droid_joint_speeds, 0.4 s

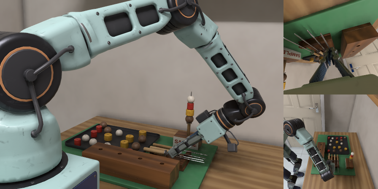R joints 20 67 -18 72 56 82 30, 554 -102 888, 1 73 -68, -100 1 -1, 2. Torso joints 423. Base. Camera -258 -327 1256, 90 39 -22, 40 -92 3

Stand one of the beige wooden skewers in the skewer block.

[-0.72, -0.80, -0.43, 0.69, -0.41, -0.67, 0.39, 1.00, 0.000, 0.000, 0.000, 0.000]
